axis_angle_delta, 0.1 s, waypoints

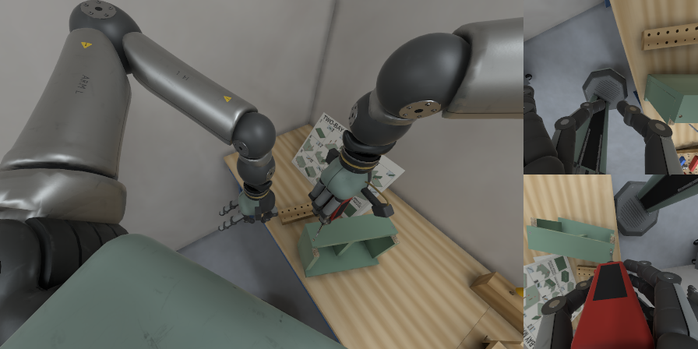R 398 -14 387, -3 0 -100, -78 62 2, 36, tips 0 -25 144, 23 27 146, 0 29 145, -23 10 143. L 351 156 258, -1 0 -100, 50 -86 -1, 16, tips 0 18 145, 23 -103 129, 0 -16 147, -23 -102 129. Base. Camera 125 34 776, 57 27 -77, 43 -90 0

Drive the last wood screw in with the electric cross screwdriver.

right position: 0.0 0.0 -0.3; gripper: 2.1; thumb: 0.0 3.6 -1.8; index: 0.0 -2.6 -0.9; middle: 0.0 -1.6 -0.4; ring: 0.0 -0.8 -0.4
left position: 0.0 -0.1 0.0; rotation: -0.25 -0.26 -0.93 0.6; gripper: 1.6; thumb: 0.0 0.0 0.0; index: 0.0 0.0 0.1; middle: 0.0 0.0 0.0; ring: 0.0 0.1 0.0
base: 0.0 0.0 0.0
